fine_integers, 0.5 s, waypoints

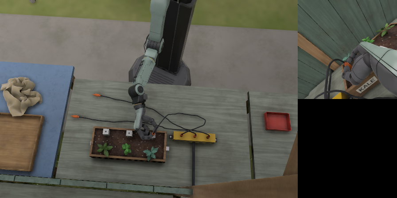R 664 265 142, 18 94 -28, 98 -21 -5, 3, tips 23 40 129, 24 69 130, 8 55 75, -14 52 67. Base. Camera 925 370 1457, -31 -16 -94, -46 89 0
66411,26453,14229,-15986,-12450,-11491,300,2323,3953,12894,2441,6862,13036,833,5463,7513,-1367,5225,6668,0,0,0

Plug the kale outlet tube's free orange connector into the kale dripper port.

66391,26439,14251,-15986,-12445,-11492,0,2465,4677,12616,2555,6159,12642,835,5473,7516,-1368,5228,6660,-3,0,-2
